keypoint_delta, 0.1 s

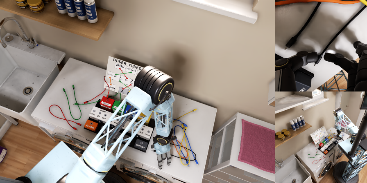R 206 1389 314, 1 99 -10, 33 -10 -94, 13, tips 0 -20 157, 30 94 176, 0 17 159, -30 99 175. Base. Camera 1401, 4 88 48, 100 -5 0

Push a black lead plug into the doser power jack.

R506493501495500505496500496t500500500i500511495m500500500r500510494 B500500500
